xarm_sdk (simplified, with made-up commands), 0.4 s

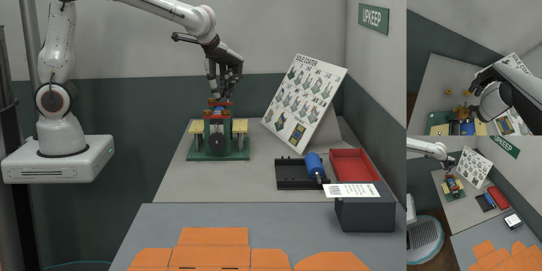R 580 176 168, 0 -2 -100, 51 86 -1, 33, tips 13 40 176, 34 94 178, 8 94 177, -14 57 94, -30 56 85. Base. Camera 670 -1569 532, -9 96 -28, 100 8 -5
arm.set_servo_cartesian([579.8, 175.7, 167.7, -179.2, 0.4, 149.1])
arm.set_gripper_position(205)
arm.move_thumb(12.8, 39.7, 176.0)
arm.move_index(34.2, 94.2, 177.9)
arm.move_middle(8.5, 93.7, 177.5)
arm.move_ring(-13.9, 56.7, 93.8)
arm.move_little(-30.4, 55.6, 84.5)
base.move(0.0, 0.0, 0.0)

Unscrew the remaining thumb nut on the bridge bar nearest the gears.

arm.set_servo_cartesian([546.8, 163.3, 167.9, -179.6, 0.2, 148.6])
arm.move_thumb(26.6, 39.1, 176.8)
arm.move_index(34.2, 94.3, 177.9)
arm.move_middle(8.7, 93.4, 177.5)
arm.move_ring(-14.0, 56.6, 93.7)
arm.move_little(-29.6, 55.9, 84.8)
base.move(-0.1, 0.2, 0.0)
